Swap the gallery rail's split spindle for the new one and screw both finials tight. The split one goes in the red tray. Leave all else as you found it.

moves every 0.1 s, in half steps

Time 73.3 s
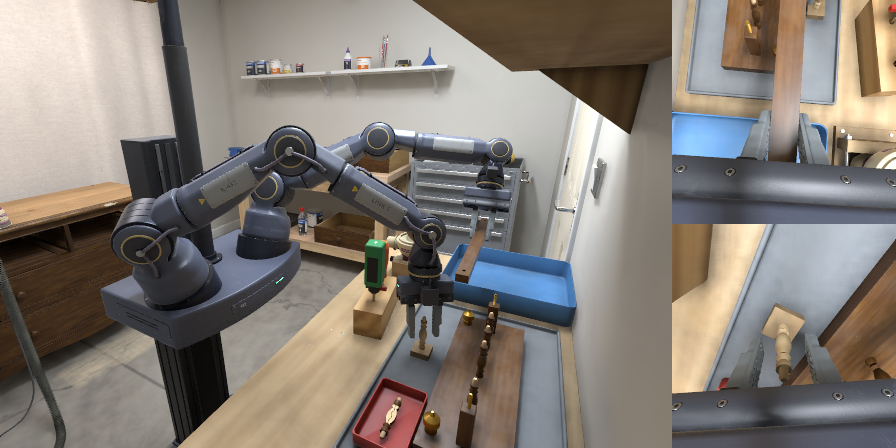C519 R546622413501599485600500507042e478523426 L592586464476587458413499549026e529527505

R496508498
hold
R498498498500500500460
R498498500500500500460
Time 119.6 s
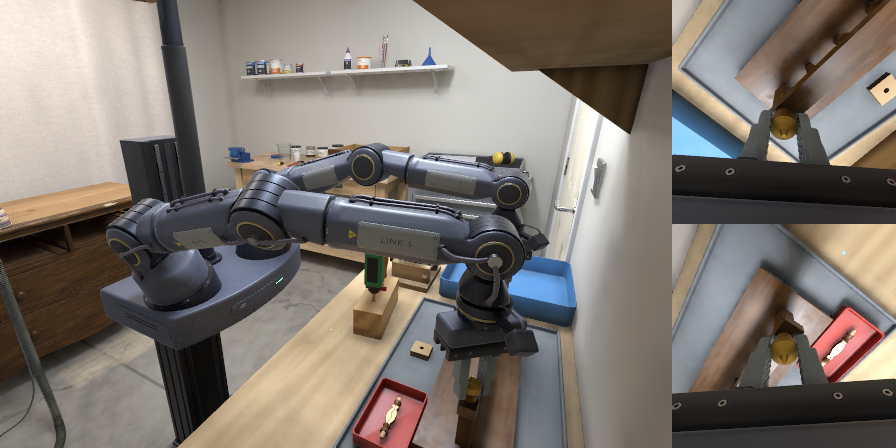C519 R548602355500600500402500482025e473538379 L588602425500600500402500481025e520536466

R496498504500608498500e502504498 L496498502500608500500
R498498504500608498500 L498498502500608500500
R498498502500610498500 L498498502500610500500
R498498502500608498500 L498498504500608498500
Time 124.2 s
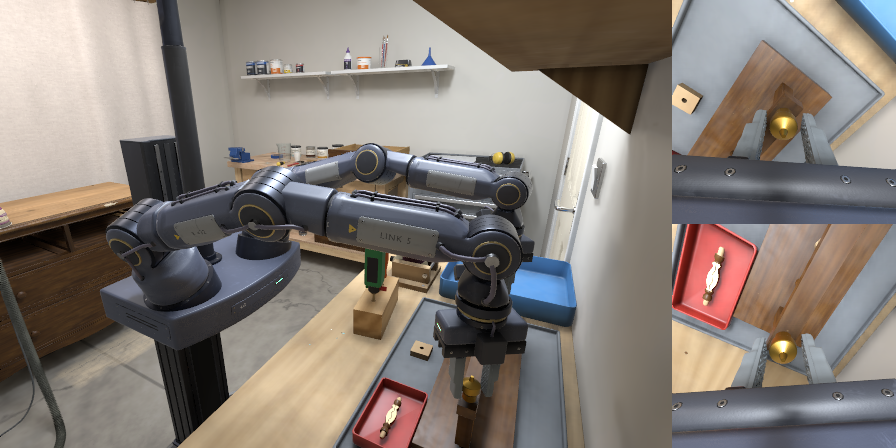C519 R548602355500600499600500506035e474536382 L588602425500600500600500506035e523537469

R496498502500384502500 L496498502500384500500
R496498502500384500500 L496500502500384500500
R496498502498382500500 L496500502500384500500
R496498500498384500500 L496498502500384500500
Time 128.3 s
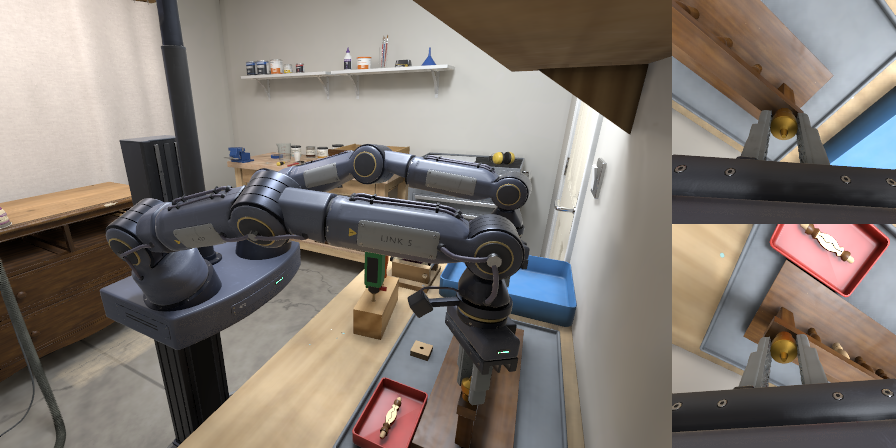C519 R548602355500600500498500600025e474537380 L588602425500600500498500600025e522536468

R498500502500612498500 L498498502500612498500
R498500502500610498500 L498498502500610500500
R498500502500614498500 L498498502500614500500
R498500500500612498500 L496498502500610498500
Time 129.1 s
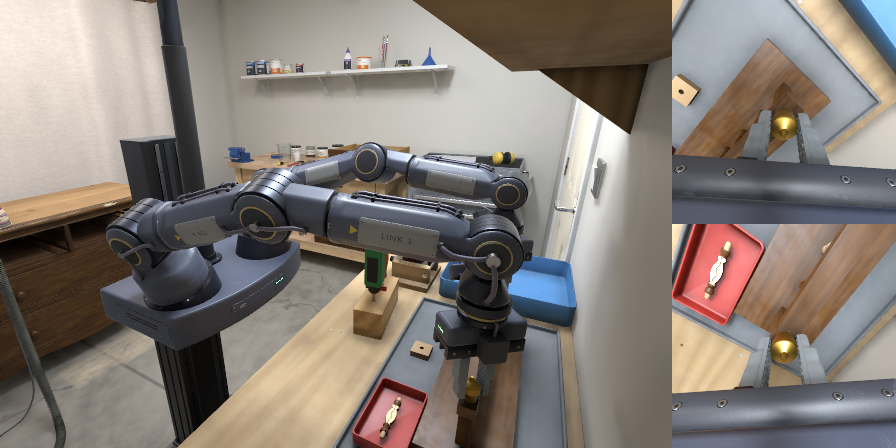C519 R548602355500600500600500506025e475537382 L588602425500600500600500506025e523536470

R498500500500578498500 L496498502500578498500
R498500500500572498500 L496498502500572500500
R498500502500574498500 L496498502500574500500
R498498502500572498500 L496500500500572500500
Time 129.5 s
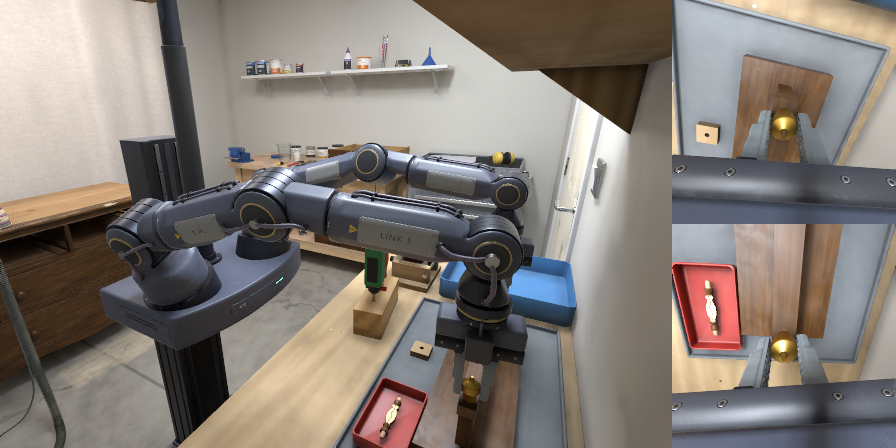C519 R548602355500600500591500458025e475536383 L588602425500600500591500458026e523537470

R498500502500574498500 L496500500500572500500
R498500502500574500500 L496500502500574500500
R496498502500558500500 L496500502500558498500
R496498502500532500500 L496500502500532498500
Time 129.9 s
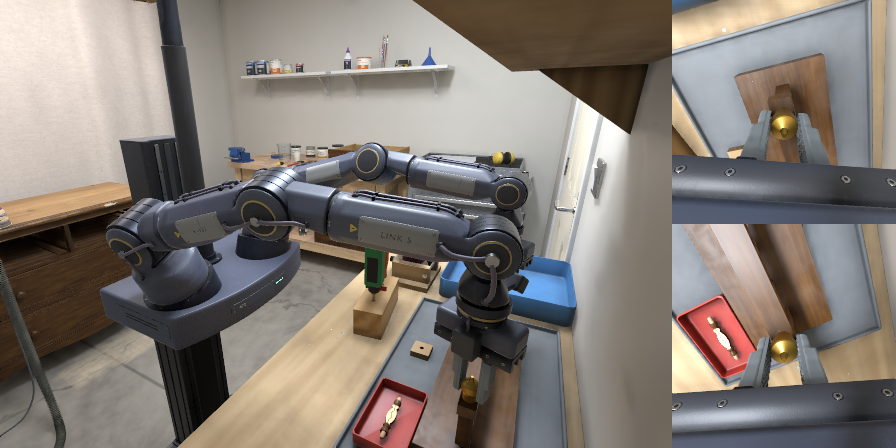C519 R548602355500600500565500424025e475536384 L588602425500600500565500424026e523537470

hold
hold
R496500500500502500519 L496500502500502500519
hold
hold
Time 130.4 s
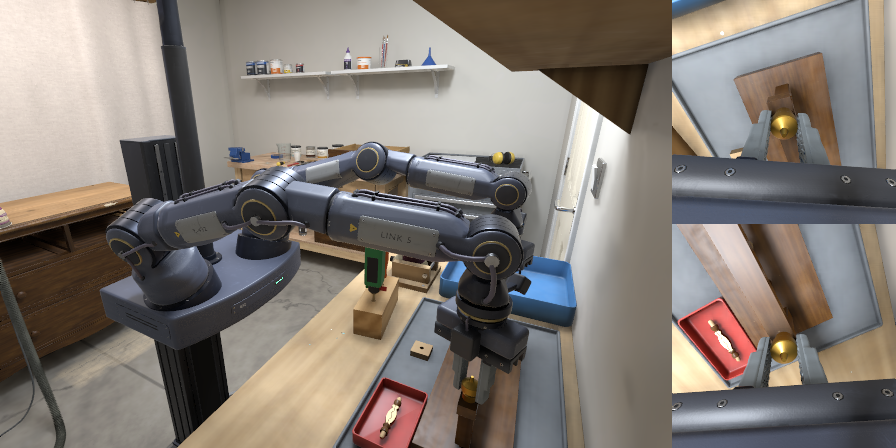C519 R548602355500600500563500423025e475536384 L588602425501600500564499423025e523537471

hold
hold
hold
R496494504 L496492502
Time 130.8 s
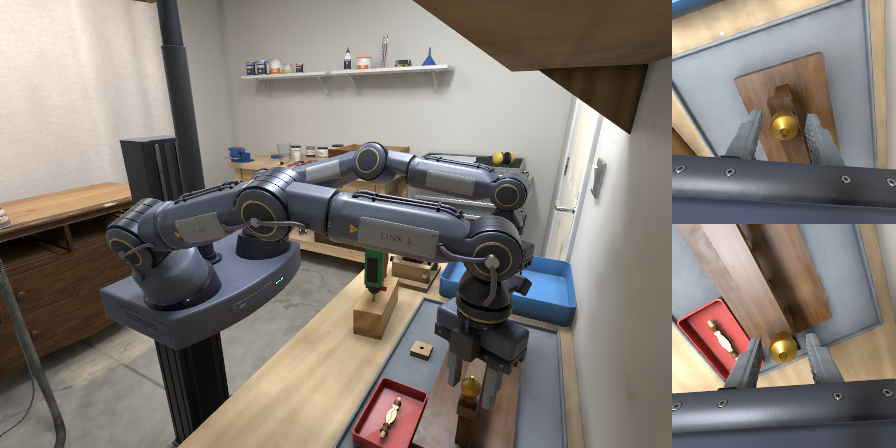C519 R548602355500600500563500422044e475536384 L588602425500600500563500423044e523537471

R496476504 L496476504
R492454506 L492456506
R476436514 L474438514
R454430526 L452430524
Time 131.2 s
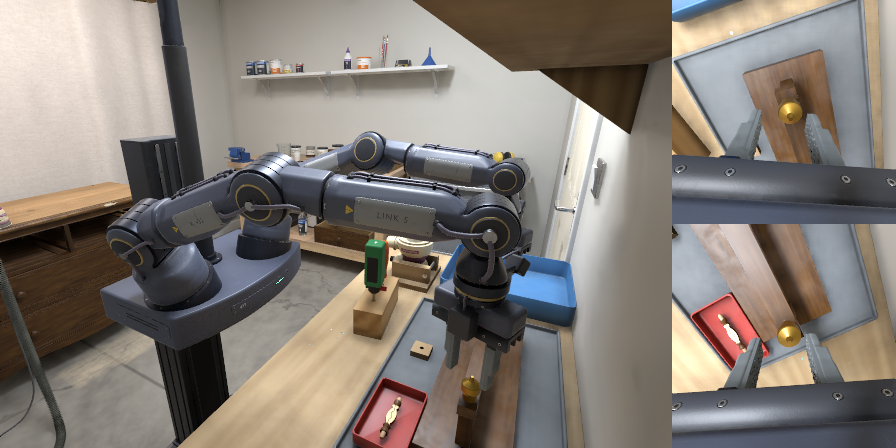C519 R547595356500600500563500422044e473530384 L586595426500600500563500423044e522531473

R434440536 L434438538
R428460539e434406500 L428460541
R440476534e446434500 L438476536
R456484526 L454484524
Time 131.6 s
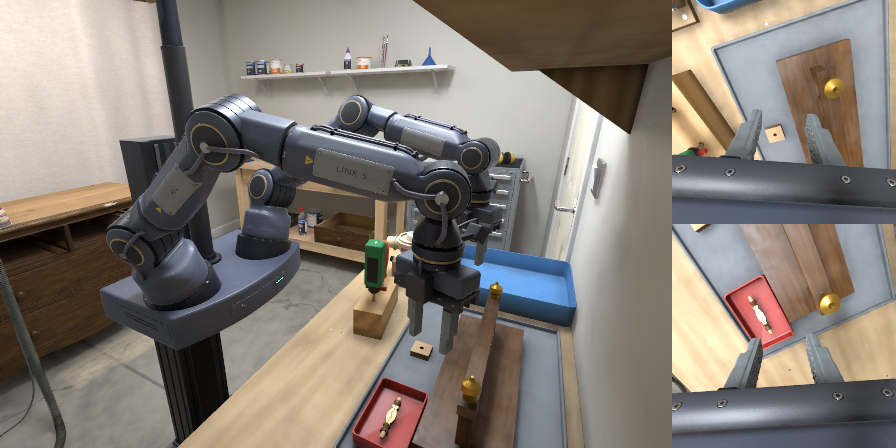C519 R533585364500600499563499422044e460510385 L572585434501600500563499423044e515510484

R476492514 L476492512
L492496504
hold
L498498502
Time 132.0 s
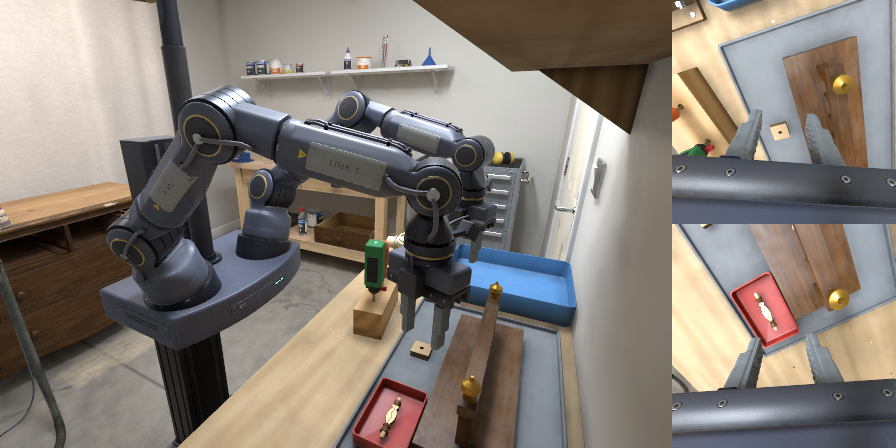C519 R532585364500600500563500422044e458507385 L570585434501600500563500423044e513508486

hold
hold
R498498500 L500498500
hold
hold
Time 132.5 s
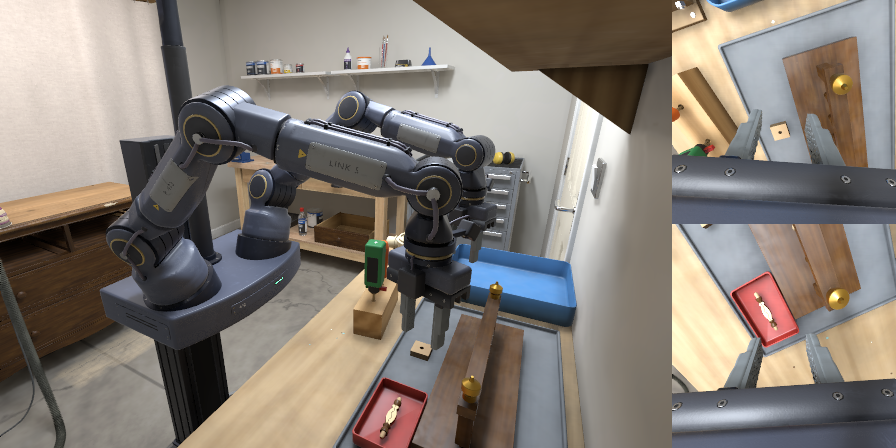C519 R531585364500600500563500422044e458507385 L571585434501600500563500423044e513508486

hold
hold
hold
hold
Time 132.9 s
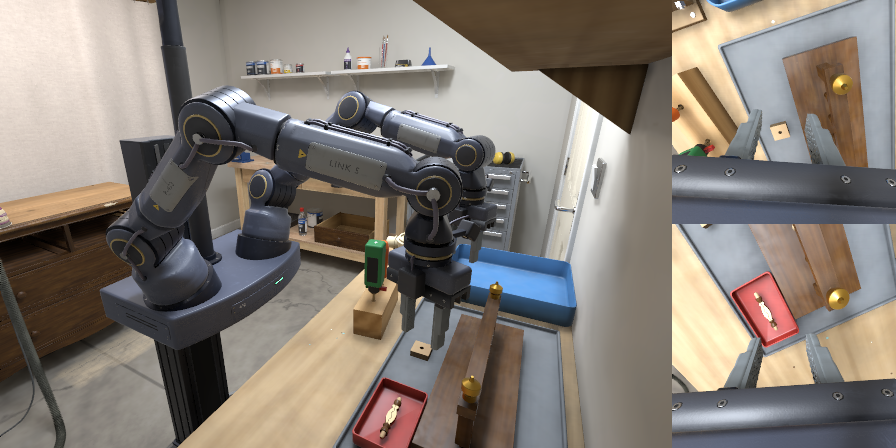C519 R531585364500600500563500422044e458507385 L570585434500600500563500423044e513508486

hold
hold
hold
hold
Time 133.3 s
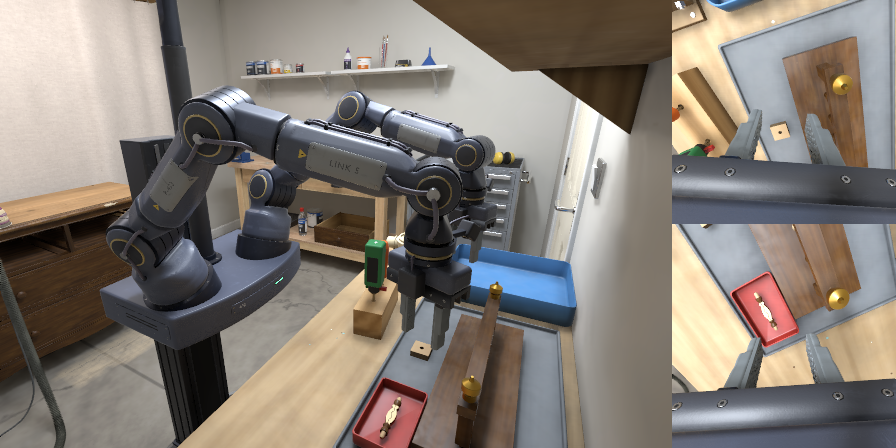C519 R531585364500600500563500422044e458507385 L570585434500600500563500423044e513508486

done
